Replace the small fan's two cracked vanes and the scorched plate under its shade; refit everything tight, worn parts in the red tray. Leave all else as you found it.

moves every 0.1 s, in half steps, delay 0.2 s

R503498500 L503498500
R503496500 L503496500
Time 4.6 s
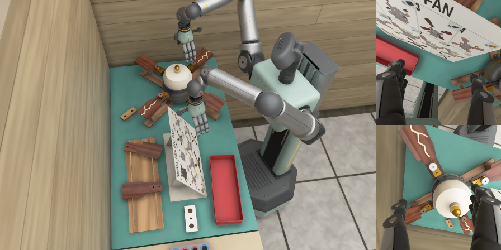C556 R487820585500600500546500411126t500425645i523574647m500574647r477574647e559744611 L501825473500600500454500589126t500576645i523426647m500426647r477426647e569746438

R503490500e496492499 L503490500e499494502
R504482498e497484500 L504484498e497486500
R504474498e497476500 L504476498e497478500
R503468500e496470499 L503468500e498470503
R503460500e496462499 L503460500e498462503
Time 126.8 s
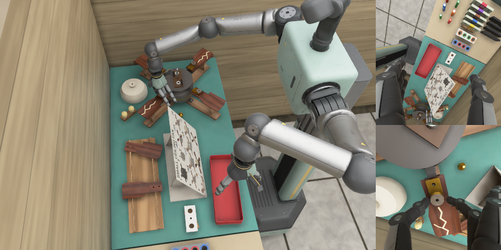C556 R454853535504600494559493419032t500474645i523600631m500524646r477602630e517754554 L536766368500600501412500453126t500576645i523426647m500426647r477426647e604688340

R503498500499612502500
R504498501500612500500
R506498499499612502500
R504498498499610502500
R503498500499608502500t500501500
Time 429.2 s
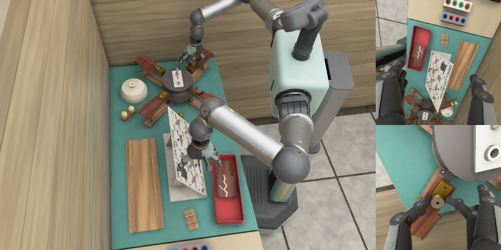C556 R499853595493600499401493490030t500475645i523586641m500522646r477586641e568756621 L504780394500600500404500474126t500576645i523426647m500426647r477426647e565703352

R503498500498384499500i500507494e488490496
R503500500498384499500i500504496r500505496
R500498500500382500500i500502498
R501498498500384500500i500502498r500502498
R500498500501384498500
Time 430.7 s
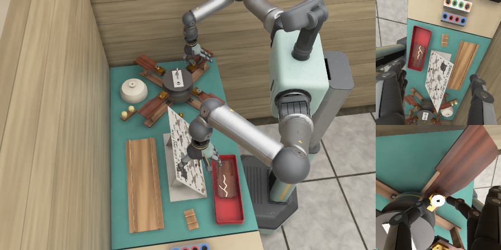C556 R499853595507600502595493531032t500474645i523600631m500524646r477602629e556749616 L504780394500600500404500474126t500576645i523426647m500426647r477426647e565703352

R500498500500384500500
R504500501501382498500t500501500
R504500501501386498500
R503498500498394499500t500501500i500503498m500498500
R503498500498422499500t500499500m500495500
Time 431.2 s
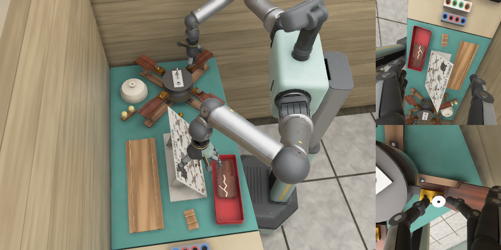C556 R499853595501600507516492598032t500474645i523600632m500524646r477602629e557745616 L504780394500600500404500474126t500576645i523426647m500426647r477426647e565703352

R503498500500452500500t500499500e502488501
R501498498500478500500m500495500
R501498498t500503499m500497499
Rt500508498i500497503m500489496r500497503
Rt500514496i500494505m500481492r500495504
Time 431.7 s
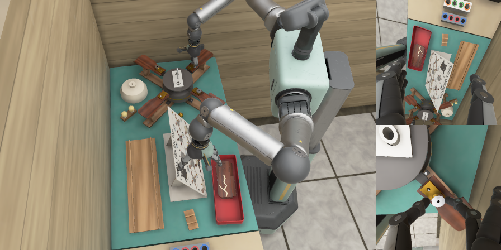C556 R499853595499600507475493597029t500474645i523602629m500520647r477602629e558743616 L504780394500600500404500474126t500576645i523426647m500426647r477426647e564703352

Rt500515495i500494505m500477490r500494505
R502498497500518500500i500494505r500494505
R501496498502562501500t500514495i500494505m500477490r500494505
R501496498500600503500t500513496i500493505r500493505
R501498498500616503500r500493504
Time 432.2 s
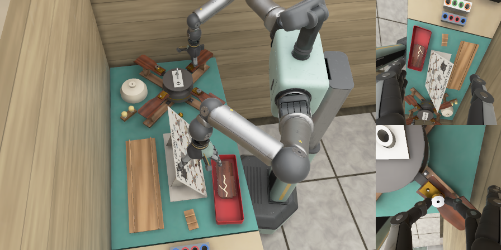C556 R499853596500600507495493600022t500479644i523595636m500518646r477595636e557744616 L504780394500600500404500474126t500576645i523426647m500426647r477426647e565703352

R500496500502616501500r500493504
R501496498502616501500i500495503r500493504
R501498498500618503500i500495503r500493504e494508498
R501498498500616503500i500495503r500493504
R501496498500616500500
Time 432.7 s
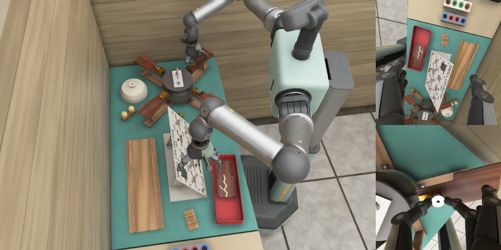C556 R499853596506600504579493561022t500479644i523588640m500518646r477585641e556748615 L504780394500600500404500474126t500576645i523426647m500426647r477426647e565703352

R501498498500616500500i500497501r500496502
R501498498502616501500
R501498498500614503500i500498501
R502498497500614503500i500496502r500499500e514506508
R502498497500616500500
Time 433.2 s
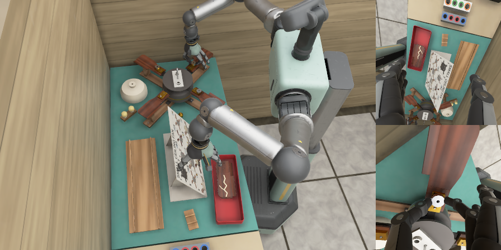C556 R499853596507600497591493458022t500479644i523582643m500518646r477579645e558751616 L504780394500600500404500474126t500576645i523426647m500426647r477426647e565703352

R502498497500618500500
R502498497500616503500
R502498497500616503500
R502498497499616502500
R502498497500616500500t500515494i500499500m500479491e509500504
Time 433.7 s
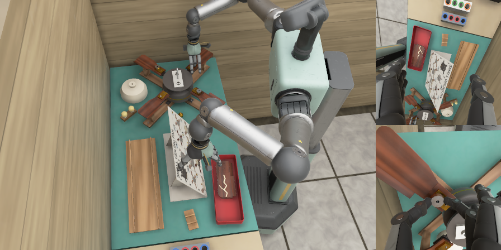C556 R499853596500600493505493400021t500478644i523579645m500517645r477578645e564754619 L504780394500600500404500474126t500576645i523426647m500426647r477426647e565703352

R502498497500614500500
R502498497500614500500
R502498497500616503500
R502498497500616503500
R502498497499618502500
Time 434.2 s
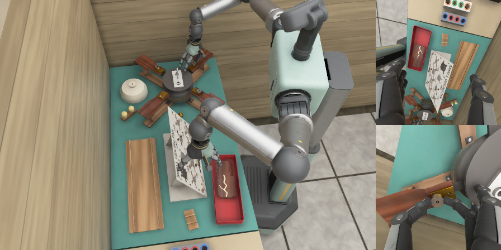C556 R499853596493600497410493457021t500478644i523578645m500517645r477578645e568756621 L504780394500600500404500474126t500576645i523426647m500426647r477426647e565703352

R502498497500614500500e483504493
R501498496502614501500
R501498496502604501500t500509497m500487495
R501498496500576500500t500501500m500498500
R502498497500546500500t500499500m500501500
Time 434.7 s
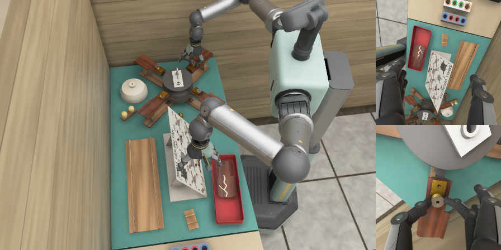C556 R499853596494600504418493557022t500478644i523578645m500518646r477578645e566758620 L504780394500600500404500474126t500576645i523426647m500426647r477426647e565703352

R502498497t500499500
R502498497500504500500t500499500
R503498500t500498500m500500499
hold
Rt500499500
R503498500502498501500
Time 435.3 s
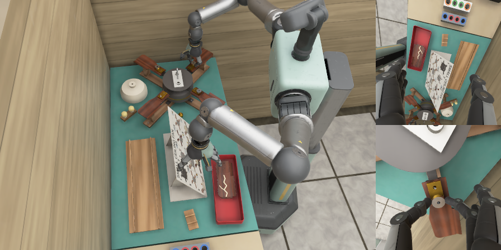C556 R499853595496600505432493573027t500476644i523578645m500521646r477578645e565758619 L504780394500600500404500474126t500576645i523426647m500426647r477426647e565703352

R503498500500464500500
R503500500500420500500
R503500500500396500500e509492504
R503498500498392499500
R502498501498390499500i500509495m500502500r500509495
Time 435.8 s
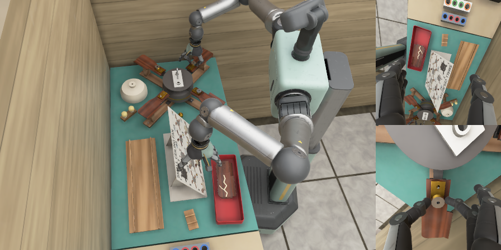C556 R499853595493600503406493532027t500476644i523578645m500521646r477578645e567757620 L504780394500600500404500474126t500576645i523426647m500426647r477426647e565703352

R502498501500388500500t500499501i500514492m500503501r500514492
R501498498500390500500i500514492r500514492e491490499
R501498498501388498500i500510494r500510494
R500498500500390500500i500508495r500507495
R502498501498390499500i500507495r500507495
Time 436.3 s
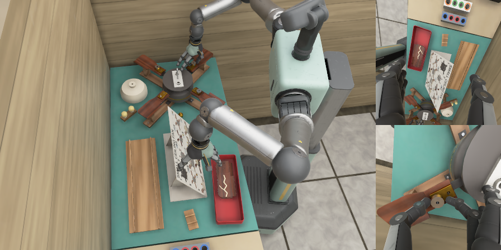C556 R499853595494600496424493436030t500475645i523592637m500523646r477592637e567755621 L504780394500600500404500474126t500576645i523426647m500426647r477426647e565703352

R503498500498390499500i500505496
R503498500500390500500t500500499e474490491
R503498500501390498500r500502499
R500498500500392500500i500502498r500502498
R503498500500388500500
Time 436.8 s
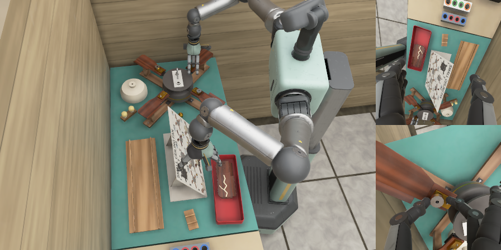C556 R499853595501600493515493401031t500475645i523599632m500523646r477600632e563753619 L504780394500600500404500474126t500576645i523426647m500426647r477426647e565703352

R501498498500390500500i500502498r500501499
R503498500501392498500i500502499r500502498e475486487
R503498500501390498500
R500496500500388500500
R503498500498392499500
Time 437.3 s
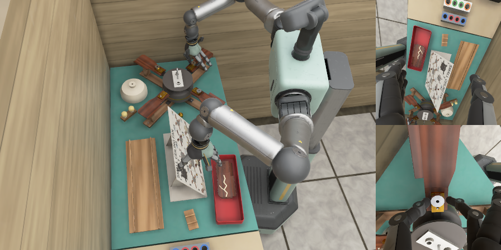C556 R499853595506600497593493463031t500475644i523603629m500523646r477602630e558751617 L504780394500600500404500474126t500576645i523426647m500426647r477426647e565703352

R503498500500392497500r500501500
R503498500501390498500e486484492
R503498500500392500500
R503498500500392500500m500499500
R503500500498412499500t500503500i500500499m500496500
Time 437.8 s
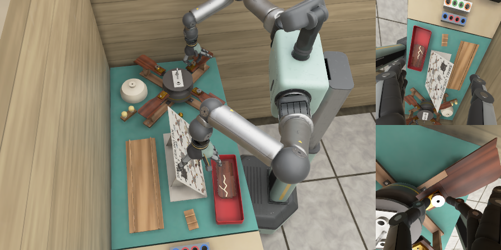C556 R499853596507600504586493551031t500475644i523602630m500523646r477603629e556748615 L504780394500600500404500474126t500576645i523426647m500426647r477426647e565703352

R504500498498440499500t500503501m500495500
R503500500500470500500t500503501
Rt500504501m500501500
Rt500501500m500498500
R503500500500500500500t500506498i500503498m500488496r500498502
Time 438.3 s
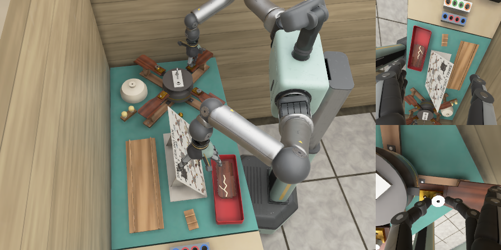C556 R499853596503600506543493590025t500477645i523599633m500520647r477603629e557746616 L504780394500600500404500474126t500576645i523426647m500426647r477426647e565703352

Rt500512495i500499500m500479492r500495504
R503498500500504500500t500517493i500496503m500474488r500494505
R503498500500540500500t500524489i500494505m500464480r500494505
R501498498500586500500t500525488i500493505m500463479r500494505e488506496
R501498498502610501500t500526487i500493505m500462478r500494505
R501498498502614501500t500526488i500494504r500493505
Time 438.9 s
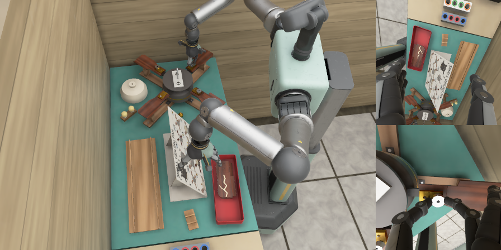C556 R499853596505600505561493579020t500480644i523595636m500518646r477596634e556747615 L504780394500600500404500474126t500576645i523426647m500426647r477426647e565703352

R503498500500616503500i500494504
R503498500500618503500e505506504
R504498498502616501500m500461478r500498501
R502498497500616500500r500497501
R502498497499616502500
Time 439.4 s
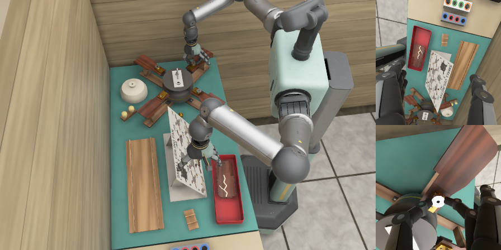C556 R499853596507600499598493483019t500480644i523586642m500518646r477589640e558750616 L504780394500600500404500474126t500576645i523426647m500426647r477426647e565703352

R502498497500614503500m500462478r500496502
R502498497502592501500r500494503
R502498497500562500500t500525488r500493503
R502498497500548500500
R502498497500544500500m500463479r500496502
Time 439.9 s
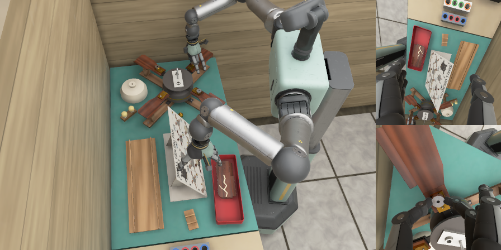C556 R499853596503600494542493410019t500480644i523585642m500517646r477583643e562753618 L504780394500600500404500474126t500576645i523426647m500426647r477426647e565703352

R502498497500542503500
R501498496500542503500
R501498496500544500500e500498500
R501498496500544500500
R501498496500542500500
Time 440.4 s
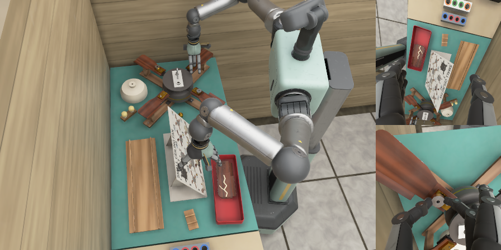C556 R499853596500600493502493400019t500480644i523585642m500517646r477578645e565754619 L504780394500600500404500474126t500576645i523426647m500426647r477426647e565703352

R501500496500542500500
R501500496502544501500
R501498496500544503500
R501498496499542502500
R501500496500542500500
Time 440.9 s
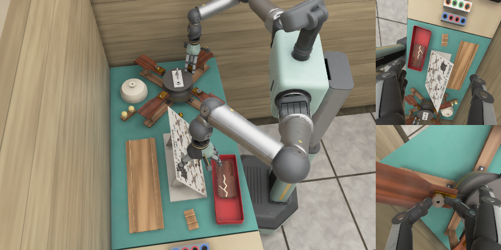C556 R499853596497600494462493408019t500480644i523585642m500517646r477577645e567755620 L504780394500600500404500474126t500576645i523426647m500426647r477426647e565703353

R501500496502544501500
R501498496502544501500
R501498496500544500500
R501500496500544500500e498496499
R501500496500542500500
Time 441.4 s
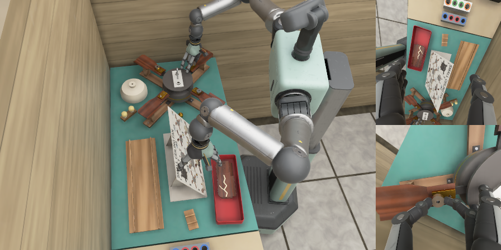C556 R499853596495600495431493428019t500480644i523585642m500517646r477577645e568756621 L504780394500600500404500474126t500576645i523426647m500426647r477426647e565703353

R501500496502542501500
R501500496502534501500
R501500496499524502500
R501500496499516502500
R501500496500514500500
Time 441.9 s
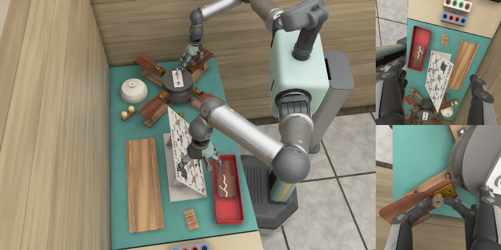C556 R499853596494600498408493460020t500480644i523585642m500517646r477577645e568756621 L504780394500600500404500474126t500576645i523426647m500426647r477426647e565703352

R501498498500494500500
hold
hold
hold
hold
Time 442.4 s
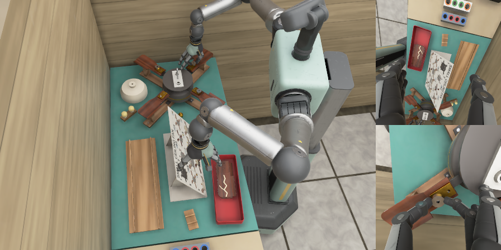C556 R499853596493600497408493462019t500480644i523585642m500517646r477577645e568756621 L504780394500600500404500474126t500576645i523426647m500426647r477426647e565703352

R501498498500518500500
R501498498500532500500
R501498498501524498500
R501498498501510498500
hold
hold
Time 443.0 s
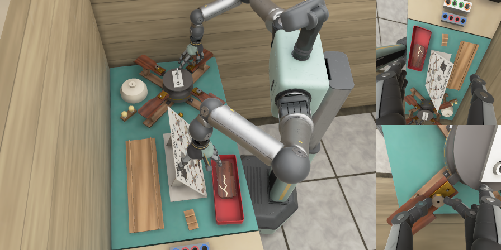C556 R499853596493600498403493476020t500480644i523585642m500517646r477577645e568756621 L504780394500600500404500474126t500576645i523426647m500426647r477426647e565703352

Rt500519492m500470485
Rt500507498m500489497
Rt500499500m500500501
Rm500501500
hold
Rt500500499m500500499
Rt500498500m500502500
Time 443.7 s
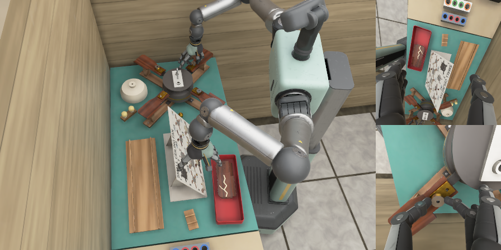C556 R499853596494600499403494477024t500477644i523585642m500519646r477577645e568756621 L504780394500600500404500474126t500576645i523426647m500426647r477426647e565703352

Rm500503500
Rt500498500
Rm500501500
Ri500503498m500501500r500505498
Ri500510493m500502500r500514492
Ri500513491r500517490
Rr500516489
Ri500508493r500512492
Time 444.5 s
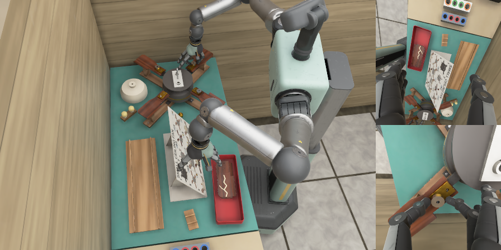C556 R499853596494600499403494477031t500475644i523593637m500523646r477589639e568756621 L504780394500600500404500474126t500576645i523426647m500426647r477426647e565703352

R503496500i500505495r500508494
R503490500r500505496
R503480500i500502498
R501462498i500505496
R502444497500498500500t500498500m500502500r500501499
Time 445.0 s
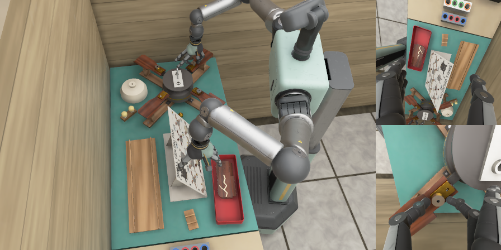C556 R499851596494600499403494477031t500475644i523597634m500524646r477601630e568756621 L504780394500600500404500474126t500576645i523426647m500426647r477426647e565703352

R504430491500492500500e505472504
R502422480500482500500e497464500
R502430462500466500500i500502498e490460497
R503446448500450500500e479458492 Le496500502
R502466435501438498500e469454488
